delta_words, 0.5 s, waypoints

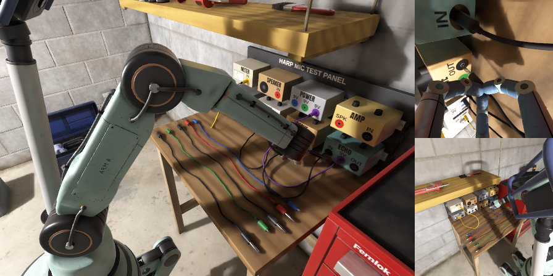R 271 501 596, 34 65 68, -81 57 -14, 2, tips 0 -9 131, 8 2 134, -9 2 134. Base. Camera 535, -3 60 80, 100 6 0

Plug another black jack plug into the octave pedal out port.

R right 18 away 11 tipaway 0 close 2t500502499i489497493m510498494 B500500500
